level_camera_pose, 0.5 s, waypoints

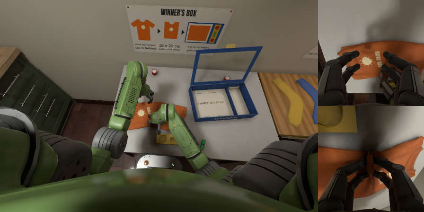R -31 769 274, -29 94 18, -95 -30 1, 3, tips 19 -10 144, 18 9 144, -18 9 144, -18 -9 144. L -95 687 382, 0 100 0, 100 0 -8, 55, tips 18 36 147, 18 -35 147, -18 -35 147, -18 35 147. Base. Camera 792, 0 90 44, 100 0 0
R492692318471594518405470501003t500500500i500500500m500500500r500500500 L476672346500600500600500492055t500500500i500500500m500500500r500500500 B500500500

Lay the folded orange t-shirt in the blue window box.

R492692319464591523407463499000t500527483i500461471m500461471r500539471 L490679345500600500600500492056t500501500
